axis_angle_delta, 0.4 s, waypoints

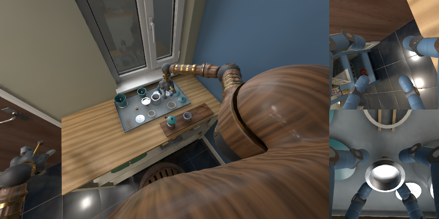R 708 -387 58, 0 0 -100, 70 72 0, 73, tips 0 -46 179, 46 0 179, 0 46 179, -46 0 179. L 560 578 154, 59 40 -70, 28 -92 -29, 90, tips 0 55 179, 54 0 179, 0 -55 179, -54 0 179. Base. Head -29 57. Camera 97 -34 859, 48 -26 -84, -48 -88 0

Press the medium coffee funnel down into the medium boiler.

right position: 0.0 0.0 0.0; gripper: 6.1; thumb: 0.0 0.7 0.0; index: -0.7 0.0 0.0; middle: 0.0 -0.7 0.0; ring: 0.8 0.0 0.0
left position: 0.0 0.0 0.0; gripper: 9.0; index: 0.0 0.0 0.0; middle: 0.0 0.0 0.0; ring: 0.0 0.0 0.0
base: 0.0 0.0 0.0
